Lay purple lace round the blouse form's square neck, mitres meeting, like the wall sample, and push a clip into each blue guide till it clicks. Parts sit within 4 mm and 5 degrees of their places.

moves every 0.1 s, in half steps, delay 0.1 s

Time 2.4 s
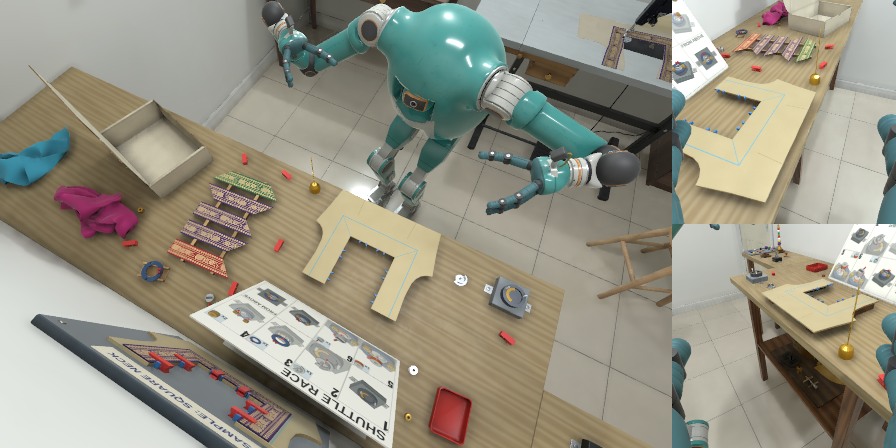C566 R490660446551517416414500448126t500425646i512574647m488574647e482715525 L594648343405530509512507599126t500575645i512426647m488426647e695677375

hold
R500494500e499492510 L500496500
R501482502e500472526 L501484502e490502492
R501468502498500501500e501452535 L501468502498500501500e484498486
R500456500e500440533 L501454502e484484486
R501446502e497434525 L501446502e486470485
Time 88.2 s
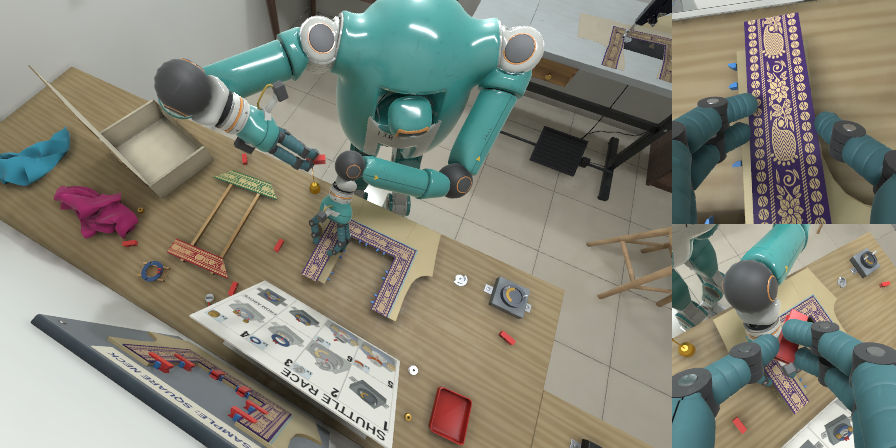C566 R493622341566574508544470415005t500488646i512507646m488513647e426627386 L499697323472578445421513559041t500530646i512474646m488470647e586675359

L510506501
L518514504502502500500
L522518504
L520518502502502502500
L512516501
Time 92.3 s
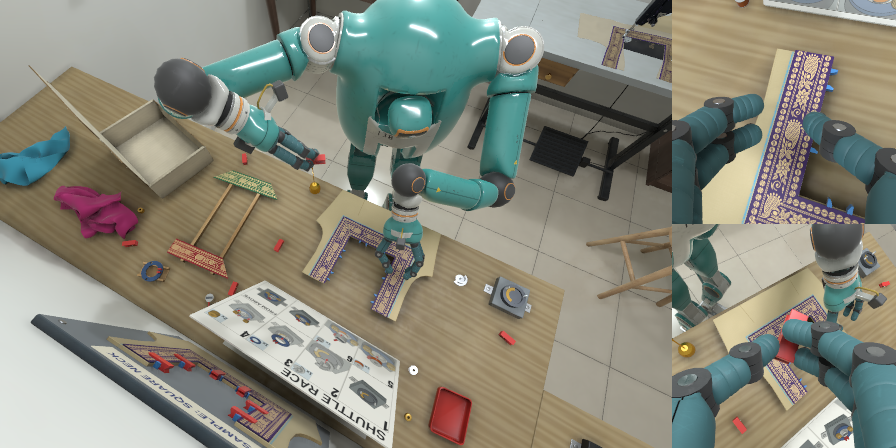C566 R493622341566574508544470415005t500488646i512507646m488513647e426627386 L547685300500578437404519523027t500522645i512478646m488477646e612674351

L591502450499472494500t500498499i500501500m500501500e541492496
L591504450499472494500t500497499i500501500m500502500e537492495
L591506450499472494500t500501500i500499500m500501500e536492497
L591510450499472494500t500501501i500500501e532492497
L589514452499472494500e530492499
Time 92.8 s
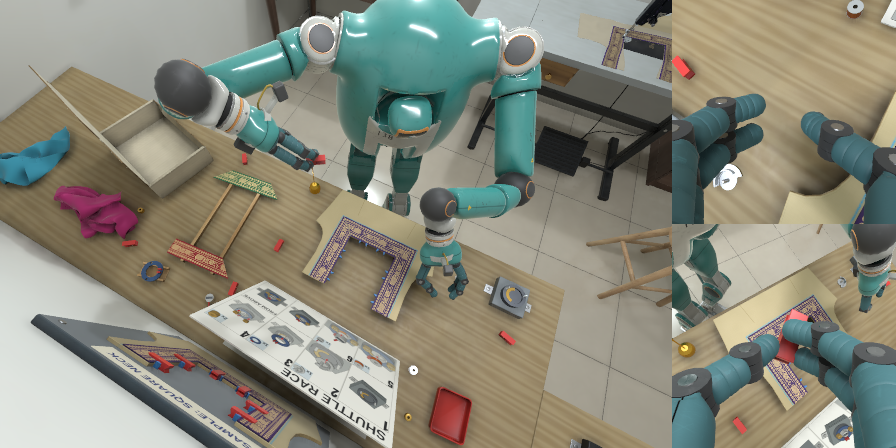C566 R493622341566574508544470415005t500488646i512507646m488513647e426627386 L573686286520577439403523497024t500520645i512479646m488478646e623672350

L589520452500472496500e526492498
L589524452500472496500
L585532454501472494500
L579538455501474494500
L572540461500476496500
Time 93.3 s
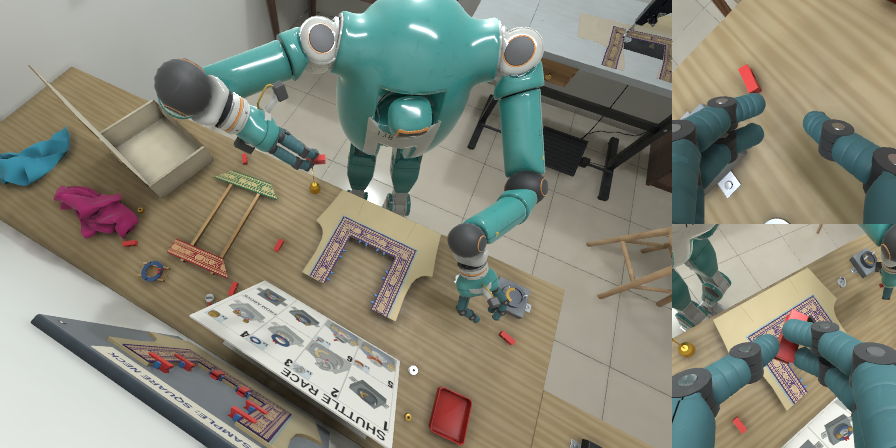C566 R493622341566574508544470415005t500488646i512507646m488513647e426627386 L598692273539576448408528471026t500522646i512479647m488478646e629670350

L555534471498482498500
L534524481498488498500
L515512491500494498500
hold
hold
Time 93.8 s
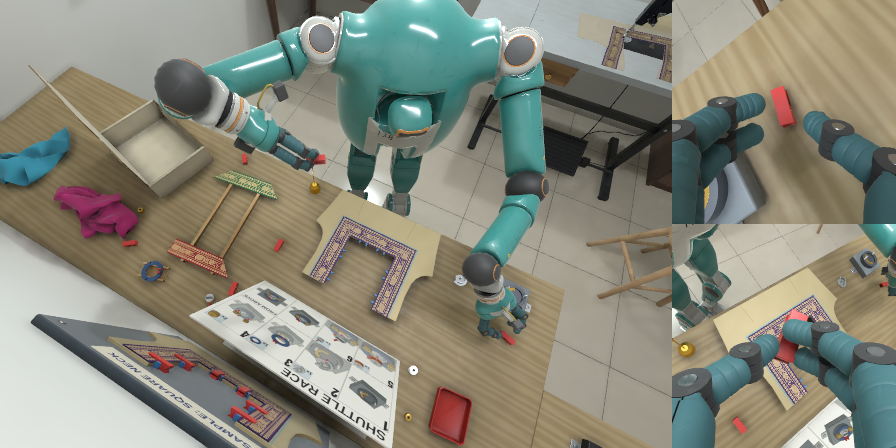C566 R493622341566574508544470415005t500488646i512507646m488513647e426627386 L611700266549575455415530458026t500522646i512479647m488478646e629670350

hold
hold
L508512497t500498499i500503499
L515524491t500495498i500505498m500503499e510500503
L517530490t500499499i500502499m500500501
L515528491500502500500t500497499i500503499m500502500
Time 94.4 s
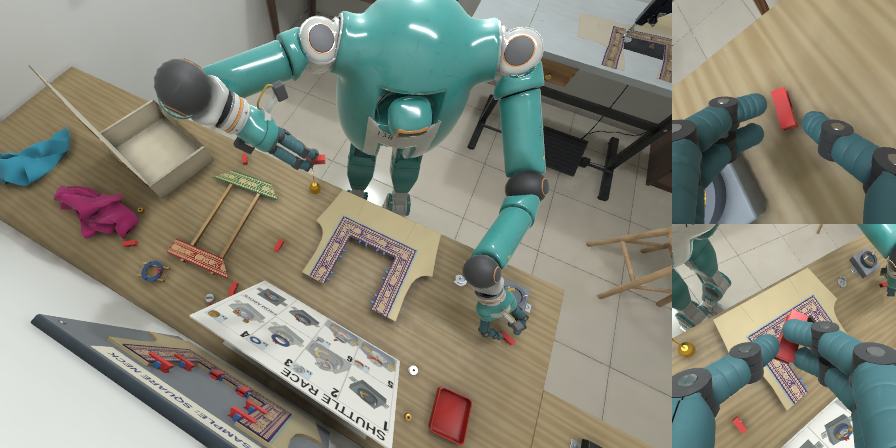C566 R493622341566574508544470415005t500488646i512507646m488513647e426627386 L612702265549574455415530458023t500520645i512481647m488479646e630670350

L511528495t500495499i500504499m500504499
L506524499t500493498i500505498m500505498
L500520500t500502501i500498501m500501500
L500518500t500504502
L500510500
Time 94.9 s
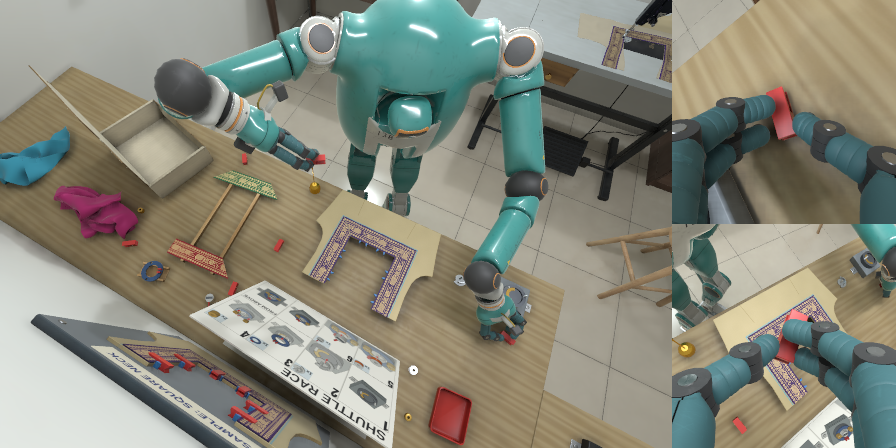C566 R493622341566574508544470415005t500488646i512507646m488513647e426627386 L614709264549574454414530459013t500515643i512486645m488483645e630672351

hold
Lt500499501i500504500m500503500
Lt500498501i500505500
Lt500498501i500505500m500504500
Lt500497501i500505500m500504501
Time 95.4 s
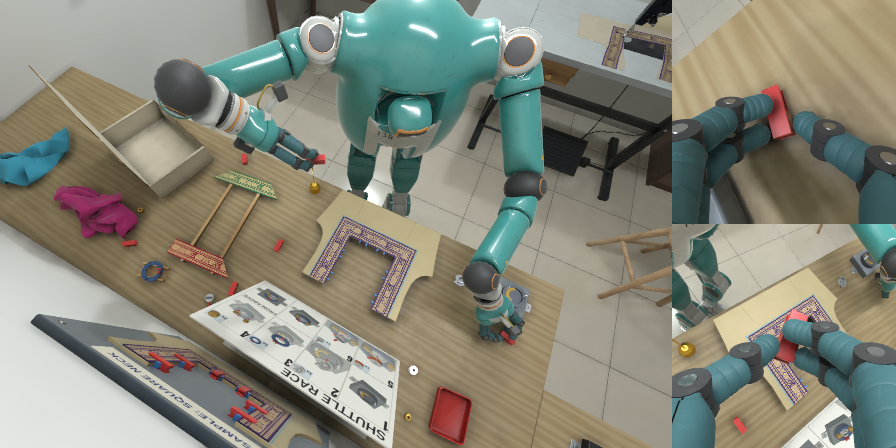C566 R493622341566574508544470415005t500488646i512507646m488513647e426627386 L614710264548574454414530459013t500515645i512485647m488484646e630672351

Lt500497501i500504500m500504501
Lm500504500
Lt500499500i500501500m500502499
Lt500497498i500502499m500504498
Lt500494497i500505498m500506497
Lt500493496m500507497
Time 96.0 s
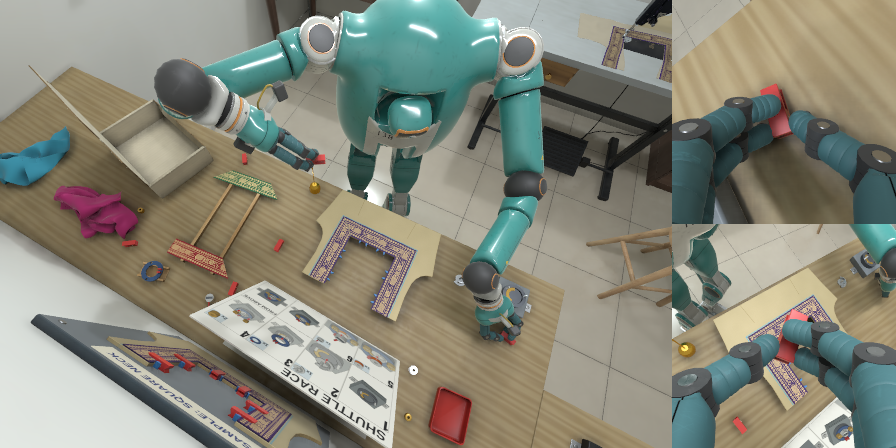C566 R493622341566574508544470415005t500488646i512507646m488513647e426627386 L614710264548574454414530459007t500512645i512490647m488486647e630672351

Lt500493497i500505498m500508497
L500488500i500503499
L500474500i500502500
L500464498t500497499i500498501m500506498
L500466500i500497501
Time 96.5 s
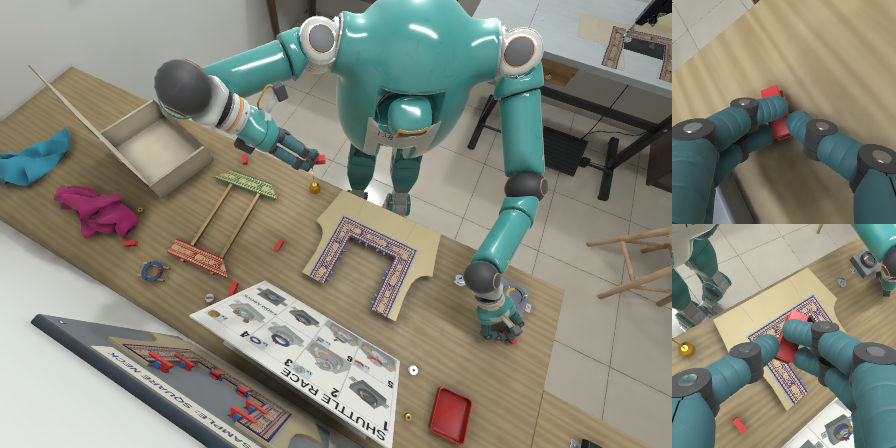C566 R493622341566574508544470415005t500488646i512507646m488513647e426627386 L614708264549574454414530459003t500510644i512494645m488486646e630672351

L500478500m500507498
Lt500498499i500499500m500505498
Lt500499500m500504499
hold
R502502498
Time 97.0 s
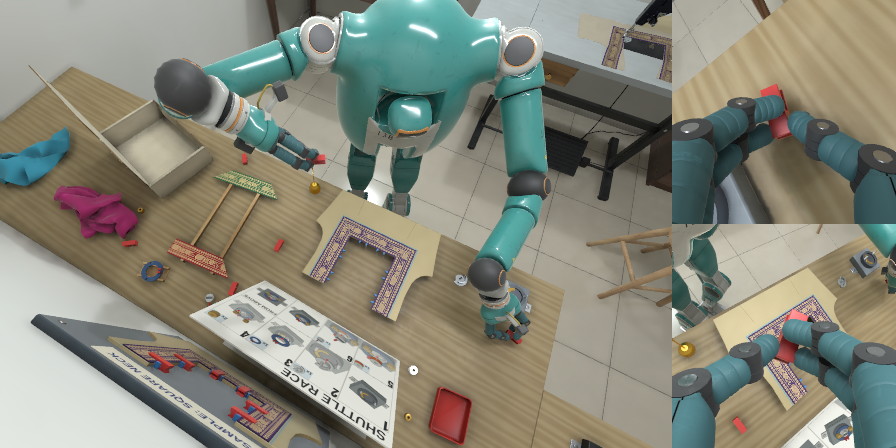C566 R493622341566574508544470415005t500488646i512507646m488513647e426627386 L614703264548574454414530459005t500511645i512492645m488486647e631670350

R505514494500494500500 Lt500497499
R511532489500488500500
R518558480500480500500
R527578474500472500500e518526476
R531590471498470500500e523528472
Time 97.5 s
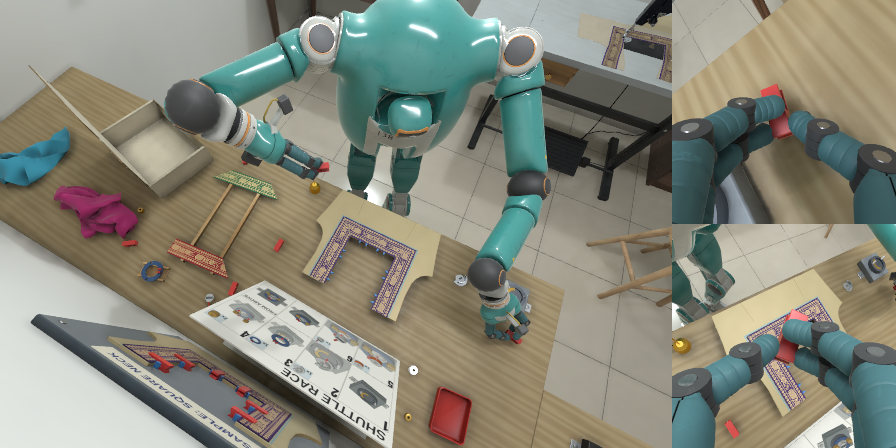C566 R495629339565574513551470419005t500488646i512507646m488513647e429631382 L614703264549574454414530459005t500512645i512492645m488486647e631670350

R531592471498468500500e527528466
R531596469500466502500t500504498m500496499e532528463
R531594467498468502500m500495499e536520461
R533594469498468500500t500505498i500499500e540520462
R533594471498466500500t500503499e548524458
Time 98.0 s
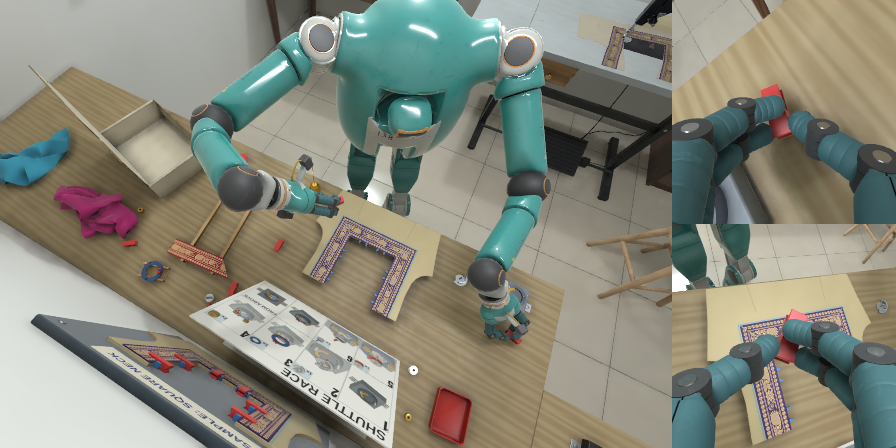C566 R503654331558574533573470439004t500489645i512507646m488514647e437638373 L614703264549574454414530459005t500512645i512492645m488486647e631670350

R533596469498466500500t500504498m500493498e552520457
R533594469498468500500e558518455
R533594469498468500500t500505498i500499500m500492498e564516456
R533594469496468500500t500506498i500498499e570514456
R531592471496468500500m500491497e578516459
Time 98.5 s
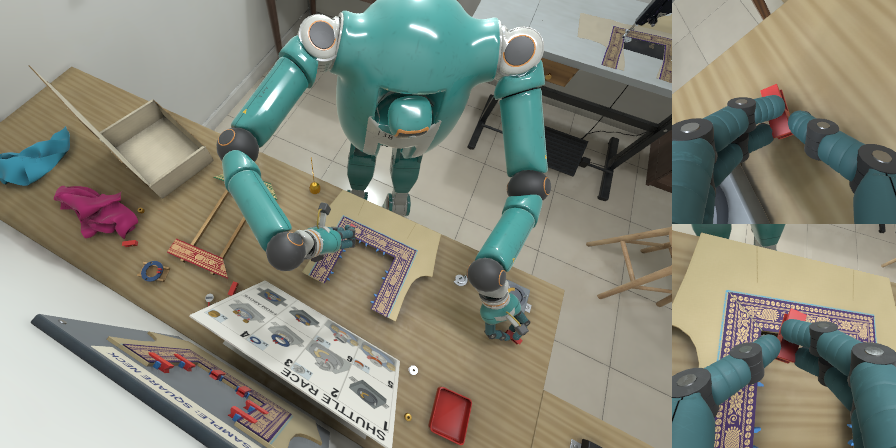C566 R512680323546574549588469465004t500489645i512506646m488514647e452644361 L614703264549574454414530459005t500512645i512492645m488486647e631670350

R529584475498470500500m500492497e584520464
R522564480498478502500t500504498m500493497
R515542487498486502500i500501501m500494498
R507518493498492500500t500502499i500502501
R502506498m500495498
